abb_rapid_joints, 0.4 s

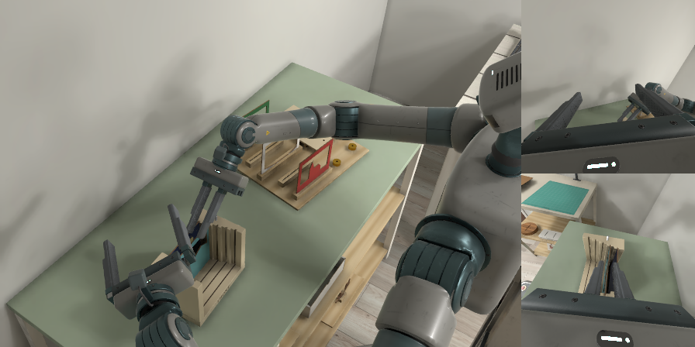R joints 67 5 -66 83 -97 64 -27, 610 238 186, -4 73 -68, 100 7 2, 21. L joints -12 68 34 117 -63 41 -9, 570 438 408, 77 -63 -11, -54 -74 41, 128. Torso joints 721. Base. Camera 32 896 1223, 38 -61 -70, -83 -55 4
T_ROB_R: MoveAbsJ [66.8,4.9,-65.7,82.7,-97.4,64.0,-27.3], vmax, fine, tool0;
T_ROB_R: g_MoveTo 21.2;
T_ROB_L: MoveAbsJ [-12.5,68.4,34.0,116.8,-63.4,40.7,-9.4], vmax, fine, tool0;
T_ROB_L: g_MoveTo 128.0;
Set_torso [721.4];
Set_base [0.0,0.0,0.0];

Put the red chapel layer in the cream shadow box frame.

T_ROB_R: MoveAbsJ [66.7,16.1,-62.5,96.6,-96.1,68.1,-21.1], vmax, fine, tool0;
T_ROB_R: g_MoveTo 29.7;
T_ROB_L: MoveAbsJ [-12.5,68.4,34.0,116.8,-63.5,40.7,-9.3], vmax, fine, tool0;
Set_base [-0.2,-0.1,0.0];
